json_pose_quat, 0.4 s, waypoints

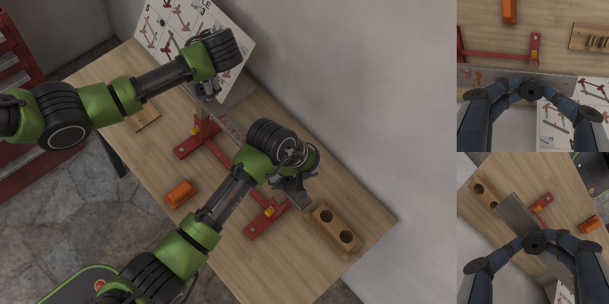R 683 -160 282, -1 1 -100, -84 54 1, 25, tips 0 -21 145, 12 21 146, -12 22 146. L 685 162 283, 0 -1 -100, 1 100 -1, 25, tips 0 21 144, 12 -22 146, -12 -21 146. Base. Camera 299 -334 1270, 30 29 -91, 76 -65 4
{"right": {"position": [0.683, -0.160, 0.282], "rotation": [0.001, 0.479, -0.878, -0.007], "gripper": 0.025, "thumb": [0.000, -0.021, 0.145], "index": [0.012, 0.021, 0.146], "middle": [-0.012, 0.022, 0.146]}, "left": {"position": [0.685, 0.162, 0.283], "rotation": [0.001, -0.004, -1.000, 0.005], "gripper": 0.025, "thumb": [0.000, 0.021, 0.144], "index": [0.012, -0.022, 0.146], "middle": [-0.012, -0.021, 0.146]}, "base": [0.000, 0.000, 0.000]}

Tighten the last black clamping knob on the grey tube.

{"right": {"position": [0.685, -0.159, 0.283], "rotation": [0.001, -0.009, -1.000, -0.002], "gripper": 0.010, "thumb": [0.000, -0.005, 0.139], "index": [0.012, 0.009, 0.142], "middle": [-0.012, 0.008, 0.142]}, "left": {"position": [0.685, 0.163, 0.284], "rotation": [0.003, -0.487, -0.874, 0.001], "gripper": 0.011, "thumb": [0.000, 0.004, 0.138], "index": [0.012, -0.008, 0.141], "middle": [-0.012, -0.008, 0.142]}}
